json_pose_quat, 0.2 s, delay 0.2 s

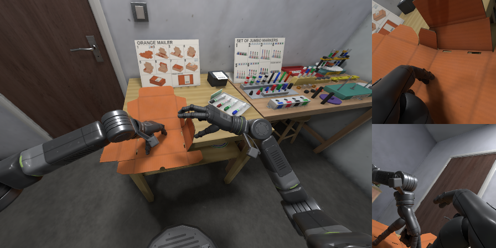R 447 -106 950, 31 79 -53, 19 49 85, 96, tips 16 -10 124, 24 106 124, 6 107 126, -10 40 66, -22 39 60. L 501 27 816, 2 -1 -100, -77 64 -2, 96, tips 15 12 123, 24 -106 124, 6 -106 125, -10 -40 67, -22 -39 60. Base. Head -12 36. Camera 158 -18 1266, 68 -17 -71, -21 -98 3
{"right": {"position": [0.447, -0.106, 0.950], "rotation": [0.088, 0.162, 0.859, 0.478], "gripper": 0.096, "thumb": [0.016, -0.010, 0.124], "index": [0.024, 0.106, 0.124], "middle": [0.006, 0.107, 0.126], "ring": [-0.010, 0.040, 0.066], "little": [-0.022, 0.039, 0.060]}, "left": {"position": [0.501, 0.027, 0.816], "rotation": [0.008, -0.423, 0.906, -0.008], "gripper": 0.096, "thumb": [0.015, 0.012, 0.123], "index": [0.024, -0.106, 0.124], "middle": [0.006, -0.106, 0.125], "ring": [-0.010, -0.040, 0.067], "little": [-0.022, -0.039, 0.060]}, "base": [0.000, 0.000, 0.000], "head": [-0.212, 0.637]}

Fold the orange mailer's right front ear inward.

{"right": {"position": [0.402, -0.163, 0.893], "rotation": [0.126, 0.235, 0.848, 0.458], "thumb": [0.016, -0.012, 0.123], "index": [0.024, 0.106, 0.125], "little": [-0.021, 0.039, 0.060]}, "left": {"position": [0.497, 0.029, 0.803], "rotation": [-0.007, -0.424, 0.905, 0.016], "thumb": [0.015, 0.012, 0.122], "middle": [0.006, -0.098, 0.127], "ring": [-0.010, -0.040, 0.066], "little": [-0.021, -0.039, 0.060]}, "head": [-0.211, 0.637]}
